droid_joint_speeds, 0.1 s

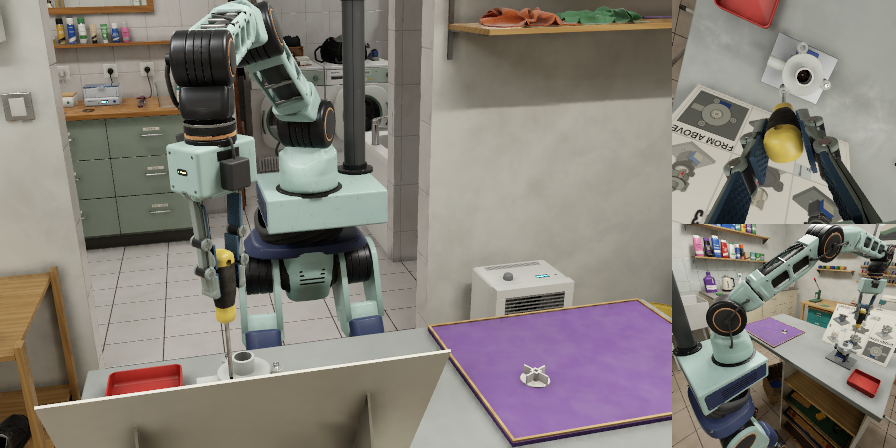R joints 29 50 20 48 -15 84 128, 633 -226 279, 0 0 -100, -61 79 0, 31. Torso joints 400. Base. Camera 1452 -251 636, -92 20 -34, 22 97 -2

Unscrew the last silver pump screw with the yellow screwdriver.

[-0.03, 0.04, -0.07, -0.01, 0.05, -0.03, 0.36, 1.00, 0.000, 0.000, 0.000, 0.00]
